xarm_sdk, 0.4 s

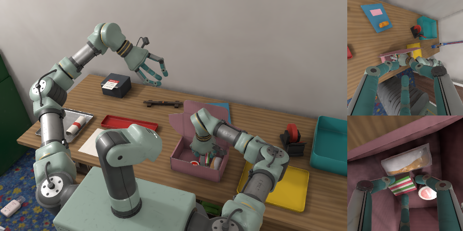R 553 -22 25, 15 3 -99, -65 76 -8, 51, tips 0 -33 146, 29 17 146, -29 17 147. L 584 157 366, 18 -68 -72, 31 -65 69, 30, tips 0 23 147, 20 -12 147, -20 -11 146. Base. Camera -327 -280 1017, 71 31 -64, 36 -93 -5
right.set_servo_cartesian([552.7, -21.7, 25.5, -175.3, 7.7, -138.9])
right.set_gripper_position(305)
right.move_thumb(0.0, -33.5, 146.4)
right.move_index(28.8, 16.8, 146.2)
right.move_middle(-29.2, 16.7, 146.7)
left.set_servo_cartesian([583.9, 157.3, 365.8, 135.9, 5.3, 20.2])
left.set_gripper_position(181)
left.move_thumb(0.0, 23.0, 146.7)
left.move_index(20.3, -11.8, 146.8)
left.move_middle(-20.0, -11.4, 146.5)
base.move(0.0, 0.0, 0.0)

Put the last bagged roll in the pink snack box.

right.set_servo_cartesian([548.6, -21.7, 57.4, -175.7, 7.9, -139.8])
right.set_gripper_position(308)
right.move_thumb(0.0, -33.6, 146.4)
right.move_index(28.8, 16.5, 146.1)
right.move_middle(-29.4, 16.4, 146.6)
left.set_servo_cartesian([583.9, 157.2, 365.8, 136.0, 5.2, 20.2])
left.set_gripper_position(179)
left.move_thumb(0.0, 23.8, 146.4)
left.move_index(20.1, -11.3, 146.1)
left.move_middle(-20.1, -11.3, 146.1)
base.move(0.0, -0.2, 0.0)
